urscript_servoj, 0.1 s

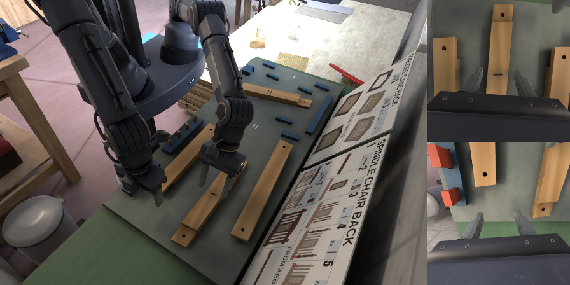R joints 19 25 -15 100 -15 45 -116, 403 -437 103, 0 0 -100, 100 8 0, 60. L joints -43 87 -10 35 16 56 124, 521 -312 76, 0 -42 -91, -100 0 0, 60. Torso joints 527. Base. Camera 752 -663 719, -37 56 -74, 84 54 0
servoj([0.3365, 0.4436, -0.2554, 1.7521, -0.2701, 0.7873, -2.0292]) # right
rq_move(116) # right
servoj([-0.7571, 1.5145, -0.1694, 0.6068, 0.2834, 0.9774, 2.1722]) # left
rq_move(115) # left
set_torso([0.527])
set_base([0.000, 0.000, 0.0000])

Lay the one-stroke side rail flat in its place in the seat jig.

servoj([0.3358, 0.4399, -0.2559, 1.7552, -0.2709, 0.7880, -2.0285]) # right
servoj([-0.7562, 1.5181, -0.1697, 0.5993, 0.2830, 0.9816, 2.1725]) # left
set_base([0.000, 0.000, 0.0002])
